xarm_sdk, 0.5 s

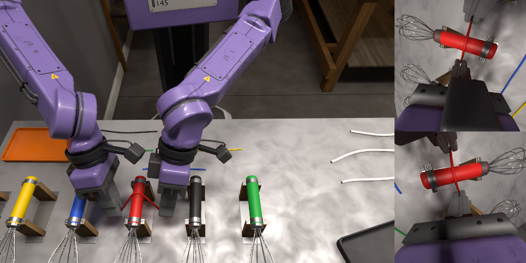R 676 -209 54, 41 9 -91, 91 -14 40, 4. L 691 -106 52, 41 -28 -87, -89 8 -44, 4. Camera 903 -62 579, -59 6 -80, 15 99 -3
right.set_servo_cartesian([676.5, -209.0, 53.5, 156.4, -7.8, 84.8])
right.set_gripper_position(33)
left.set_servo_cartesian([691.3, -105.8, 51.8, -153.0, -12.4, -101.2])
left.set_gripper_position(33)

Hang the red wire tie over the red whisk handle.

right.set_servo_cartesian([682.1, -183.0, 43.8, 158.7, -16.6, 87.8])
right.set_gripper_position(56)
left.set_servo_cartesian([688.4, -132.2, 39.9, -152.0, -26.0, -105.7])
left.set_gripper_position(57)
